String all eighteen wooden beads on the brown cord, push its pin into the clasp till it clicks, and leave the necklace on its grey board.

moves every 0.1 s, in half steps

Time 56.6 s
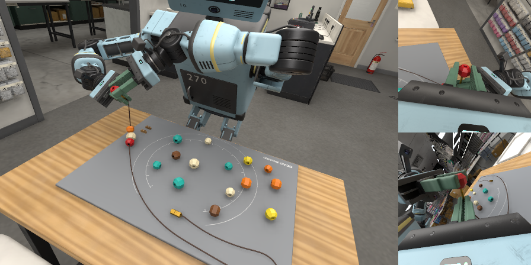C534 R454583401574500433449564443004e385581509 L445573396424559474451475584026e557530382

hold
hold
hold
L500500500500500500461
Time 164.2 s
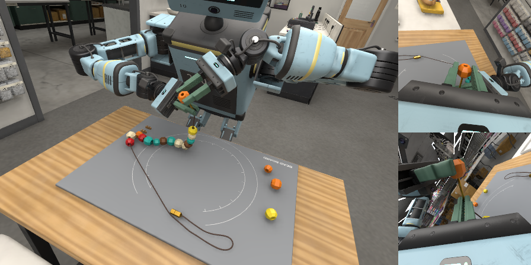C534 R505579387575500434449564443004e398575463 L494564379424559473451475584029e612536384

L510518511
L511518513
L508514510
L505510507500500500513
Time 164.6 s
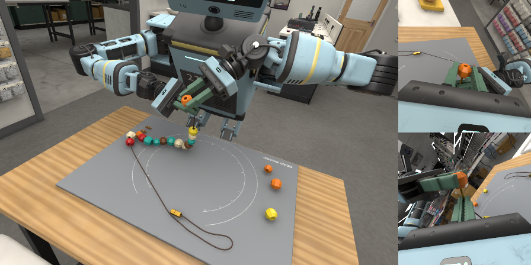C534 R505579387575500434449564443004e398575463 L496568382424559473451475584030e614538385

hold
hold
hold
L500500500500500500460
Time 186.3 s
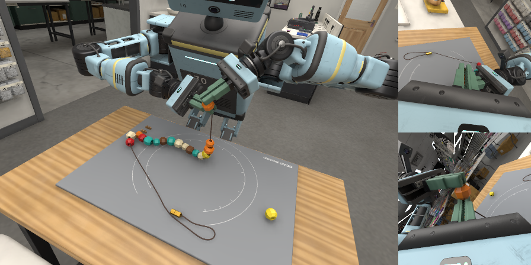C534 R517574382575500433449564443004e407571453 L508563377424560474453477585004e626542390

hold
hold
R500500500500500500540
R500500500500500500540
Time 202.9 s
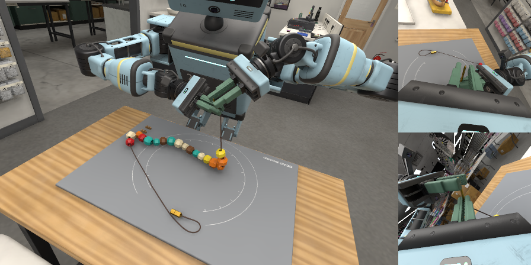C534 R521572378575500433449564443004e411569448 L514562374424559473451475584017e631544393

L503498501500500500512
L517488506
L539476513
L566472518
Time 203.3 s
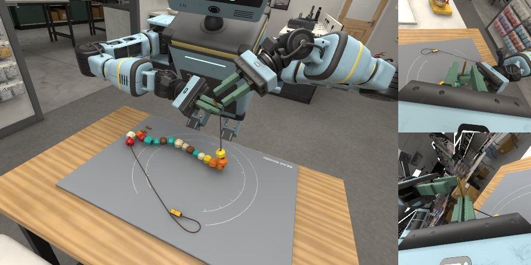C534 R521572378575500433449564443004e411569448 L520559376424559473451475584029e634545396

L583480517
L581500489504498499500
R500502500 L564524460509494497500
R500502500 L526546437528482494500
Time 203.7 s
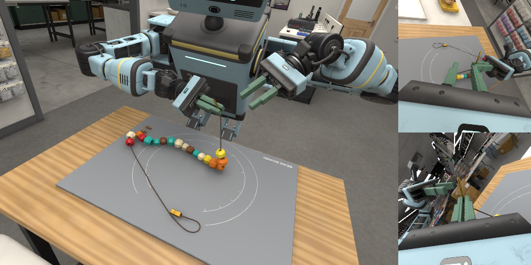C534 R521573378575500433449564443004e411569448 L535560371426561474447471580029e646551407

R500502500 L489556429546466492500
R500502500 L469556433553456489500
L465554438553450487500
R503502501 L464552443550448486500e427470441
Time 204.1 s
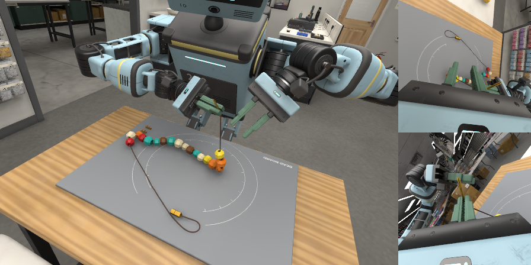C534 R522573379575500433449564443004e411570448 L528572357440577479423451542029e634548395

L462552448550444484500e419474442
R501502502 L460550449545442483500e414480446
L459552451543440482500e407480451
R501502502 L458550454537438480500
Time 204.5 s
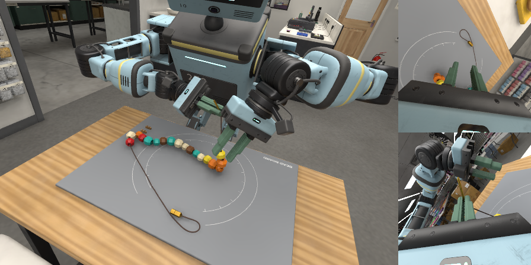C534 R522573379575500433449564443004e411570448 L519584346459590486411457487029e616543384

L456550456533436479500
R503502501 L454552457530436478500
L453552460528434477500
R500502500 L452554467523434477500e381502482
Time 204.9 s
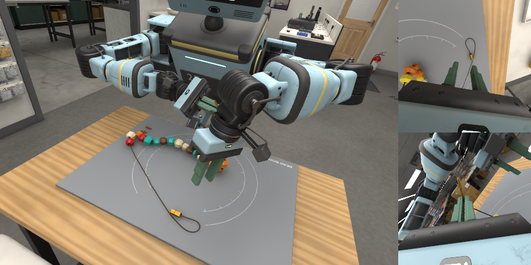C534 R522574379575500433449564443004e412570448 L509595337480598494424481437029e591542377

L449556472519434476500e375508490
L446564481514436476500e374520499
L445570495511444477500
L456558514505466485500
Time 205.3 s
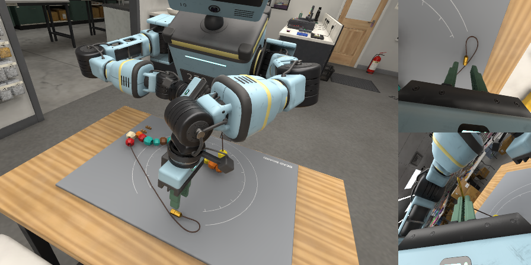C534 R522574379575500433449564443004e412571448 L497609334499600500457500410029e564546376

L474542527501486496500
L490522521
R503500501 L497508510
L499502503
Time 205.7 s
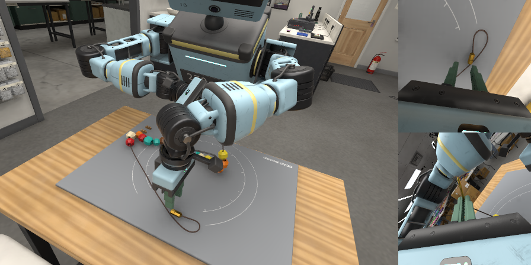C534 R522574379575500433449564443004e412571448 L495613338500600500460500408029e561549377

hold
hold
hold
L506504487500500500494
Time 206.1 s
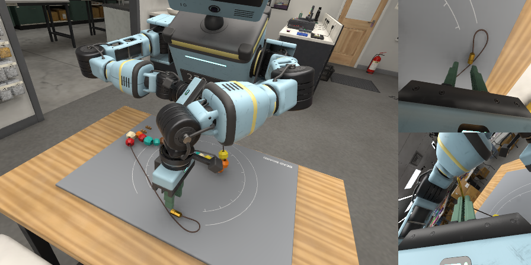C534 R522574379575500433449564443004e412571448 L495613338500600500460500408029e561549377

L511508477
L509518478500498500500
L505528485
L504528494
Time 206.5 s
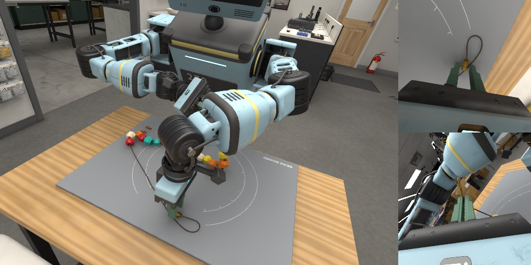C534 R522574379575500433449564443004e412571448 L497618333500600500461500408023e560552377

L501518497
L500512500
L500506500500498500476
L500502500
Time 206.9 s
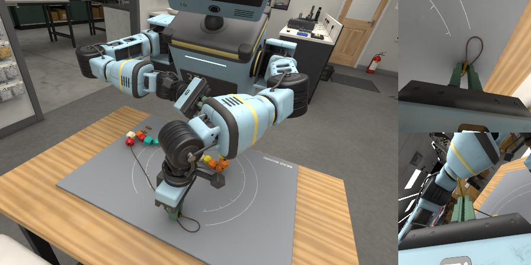C534 R522574379575500433449564443004e412571448 L497620333500600500462500408012e560554376

hold
hold
L502496499
L509476490500502500500
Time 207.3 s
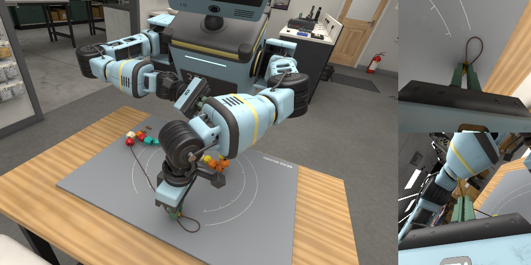C534 R522574379575500433449564443004e412571448 L498619333500600500461500408012e560554376

L517450481499508503500
L528430490495528510500e558456496
L536422506490550521500
L538424518486564524500
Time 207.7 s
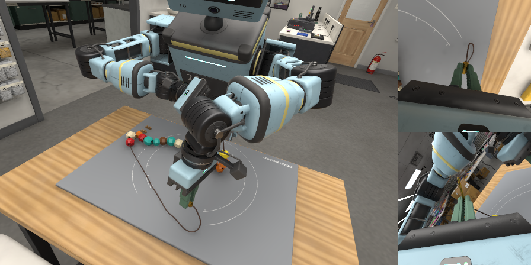C534 R522574379575500434449564443004e411571448 L504604332489599495439489422012e572546375

L535432526482568526500
L530438529477568525500e609480513
L529438532472566523500e602490518
L528440536470566522500e596498522
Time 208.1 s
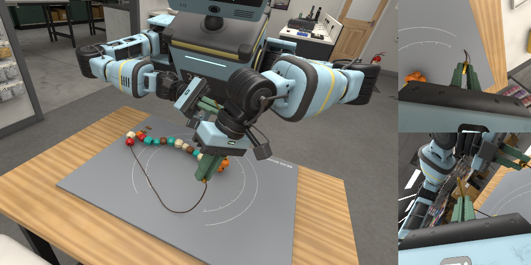C534 R522574379575500433449564443004e412571448 L511590339467593487413464466012e596542378

R500500500 L531442538467564521500
R500498500 L530440540462562518500
L528440543459560517500
R500498500 L527442544457558516500
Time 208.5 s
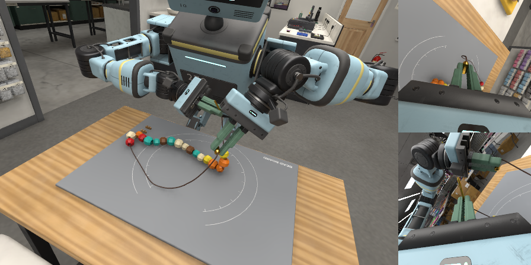C534 R522574379575500434449564443004e411570448 L518577348447582481416450521012e616544384

L527444544452556515500
L525444546447554513500
L522442549447552513500e563512545
L521438556447546511500e558506547
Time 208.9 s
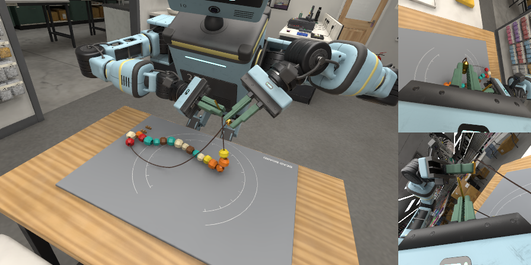C534 R522574379575500434449564443004e412570448 L523564359430567475439462569012e631547393

L515436565450540510500
R500498500 L489446568470524505500
L461462561488510502500
L446488533
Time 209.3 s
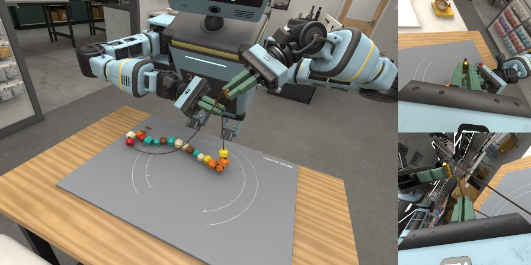C534 R522573379575500433449564443004e412570448 L520554373424559473452475584012e635546397

L449508506
L466514495
L481510494
hold
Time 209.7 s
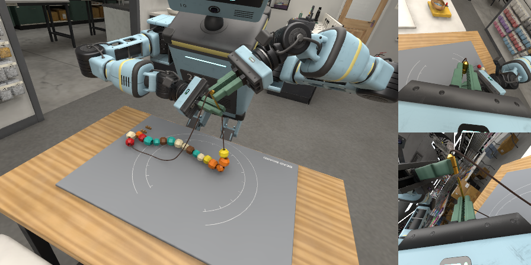C534 R522573379575500433449564443004e412570448 L513556372424559474452475584012e629544392

hold
L500500500
hold
hold
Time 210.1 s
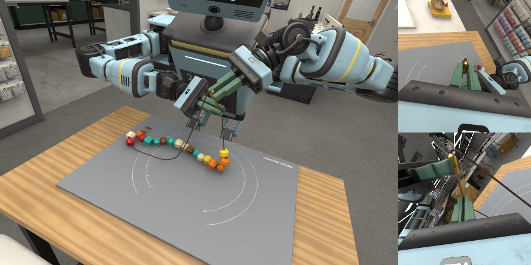C534 R522573379575500433449564443004e412570448 L513556372424559474451475584012e629544392

hold
hold
hold
hold
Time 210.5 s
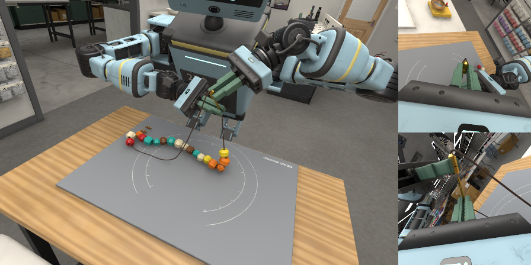C534 R522573379575500433449564443004e412570448 L513556372424559474451475584012e629544392

hold
L500502500
L501506502
L504510505
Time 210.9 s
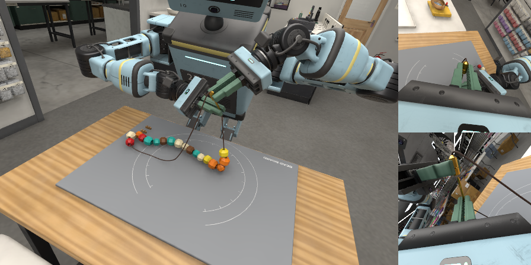C534 R522573379575500433449564443004e412570448 L513557372424559474451475584012e629544392

L507510506
L507510506
L507512508
L507514508
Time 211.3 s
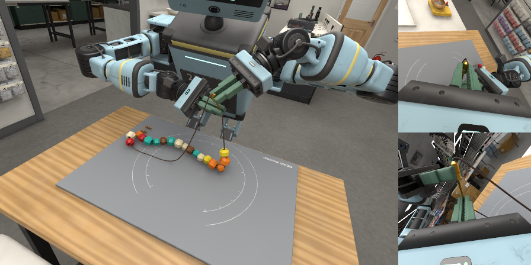C534 R523574380575501434449564443004e412570448 L514559373423558473451475584012e631545393

L508516510
R497496497499502498500 L508516510
L509518512e510496509
L509518512e507496508
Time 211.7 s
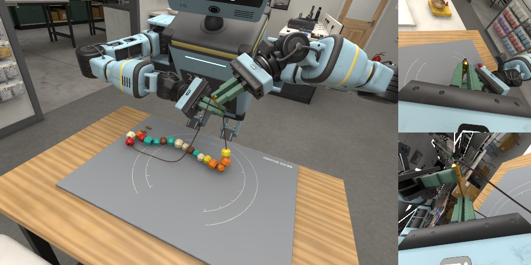C534 R523575380576501435450564443004e412571448 L515561375423557472451475584012e633546394

L507518512e506502504
L505516509e505504502
L504512505e500502500
L498504501
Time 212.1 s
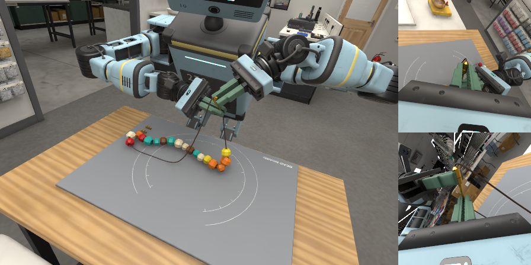C534 R523575380576501435450565443004e412571448 L516562375423557473452475584012e633546395

L494496496
L493490494
L493488494
L496492495
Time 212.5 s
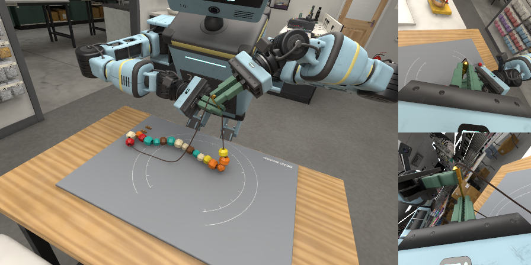C534 R522573379574499433449564443004e412571448 L514560374424560474451475584012e631545393

hold
L499496498
L499496498
hold
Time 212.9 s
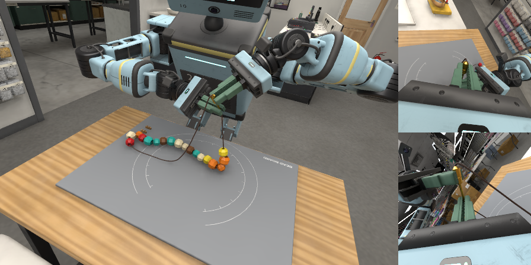C534 R522573379574499433449564443004e412571448 L514560374424560474451475584012e631545393

hold
hold
hold
L503500501
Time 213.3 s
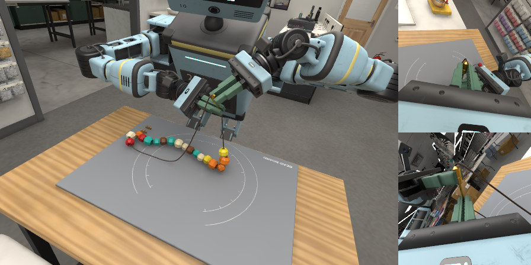C534 R522573379574499433449564443004e412571448 L514560374424560474451475584012e631545393

R501504504503500501527 L503504503
hold
R500500500500500500500
hold
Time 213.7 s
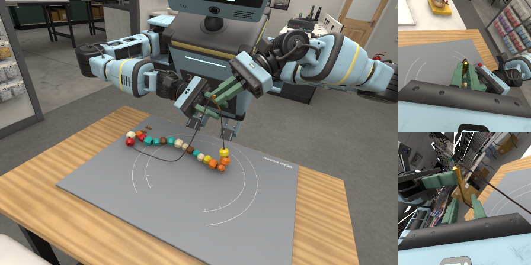C534 R522573379574500433449564443031e411570448 L515560374424559473451475584012e631545394

R498500501
R492496507
R481492518 L504502499
R467486531 L521508488
